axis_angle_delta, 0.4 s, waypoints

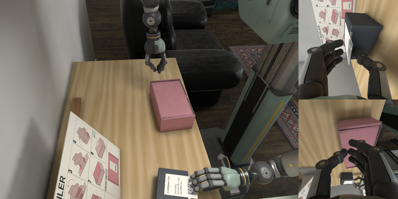R 448 -118 195, -10 18 -98, -99 3 11, 0, tips 0 -10 145, 23 10 147, 0 7 147, -23 6 147. L 424 411 80, 98 -7 -17, -16 4 -99, 21, tips 0 20 145, 23 -20 146, 0 -19 146, -23 -20 147. Base. Camera 682 701 852, -17 -68 -72, -98 21 3

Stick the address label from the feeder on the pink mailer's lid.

right position: 0.0 0.1 -0.1; thumb: 0.0 0.7 -0.2; index: 0.0 -0.5 -0.1; middle: 0.0 -0.4 -0.1; ring: 0.0 -0.3 -0.1
left position: 0.0 0.0 0.0; rotation: -0.07 -0.08 0.99 0.5; gripper: 0.0; thumb: 0.0 -1.7 -0.3; index: 0.0 0.0 0.0; middle: 0.0 1.9 -0.7; ring: 0.0 -0.1 -0.1
base: 0.1 0.0 0.0
